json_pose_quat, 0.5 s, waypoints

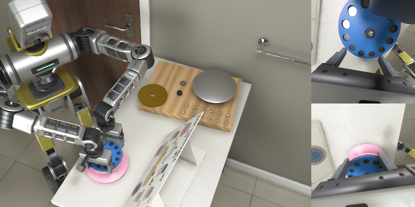R 533 -1 83, 1 -1 -100, -74 -67 0, 83. L 448 93 83, 0 1 -100, -75 -67 0, 95. Base. Camera 1226 -179 1307, -53 34 -77, 55 84 -1
{"right": {"position": [0.533, -0.001, 0.083], "rotation": [0.001, 0.914, -0.406, 0.005], "gripper": 0.083}, "left": {"position": [0.448, 0.093, 0.083], "rotation": [0.002, -0.913, 0.409, 0.003], "gripper": 0.095}, "base": [0.000, 0.000, 0.000]}

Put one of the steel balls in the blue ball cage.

{"right": {"position": [0.536, -0.007, 0.100], "rotation": [-0.001, 0.915, -0.402, -0.001], "gripper": 0.082}, "left": {"position": [0.444, 0.104, 0.104], "rotation": [-0.003, -0.913, 0.407, -0.001], "gripper": 0.089}}
